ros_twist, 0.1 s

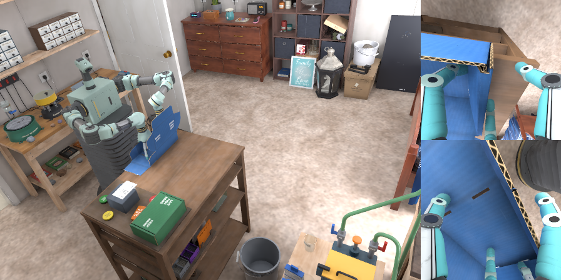R 502 -73 852, 5 0 -100, -52 85 -3, 142, tips 0 -81 147, 74 43 145, -71 40 146. L 510 109 868, 13 -1 -99, -62 78 -10, 90, tips 0 54 147, 43 -26 146, -47 -28 147. Base. Camera 1804 -1106 2053, -49 63 -60, 84 53 -13

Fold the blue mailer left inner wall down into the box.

right_twist: {linear: {x: 0.000, y: 0.000, z: 0.000}, angular: {x: 0.00, y: 0.00, z: 0.00}}
right_gripper: {position: 0.135}
right_thumb: {thumb_x: 0.000, thumb_y: 0.000, thumb_z: 0.000}
right_index: {index_x: 0.000, index_y: 0.000, index_z: 0.000}
right_middle: {middle_x: 0.000, middle_y: 0.000, middle_z: 0.000}
left_twist: {linear: {x: 0.005, y: 0.008, z: -0.005}, angular: {x: 0.18, y: 0.00, z: -0.14}}
left_gripper: {position: 0.091}
left_thumb: {thumb_x: 0.000, thumb_y: 0.000, thumb_z: 0.000}
left_index: {index_x: 0.017, index_y: -0.001, index_z: -0.001}
left_middle: {middle_x: 0.000, middle_y: 0.000, middle_z: 0.000}
cmd_vel: {linear: {x: 0.000, y: 0.000}, angular: {z: 0.00}}
